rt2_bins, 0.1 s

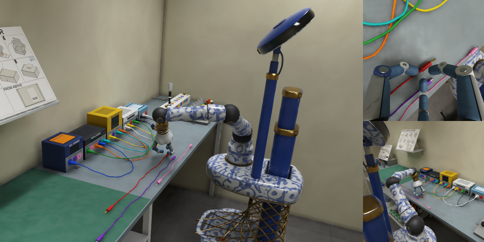R 388 307 827, -1 -43 -90, -87 -43 22, 24, tips 0 -20 133, 17 10 133, -17 10 133. Base. Camera -186 1846 1573, 30 -90 -33, -94 -34 8

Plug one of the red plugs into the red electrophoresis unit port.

0 128 128 128 128 128 128 212 128 128 128 128 128 128 128 128 128 128 128 128
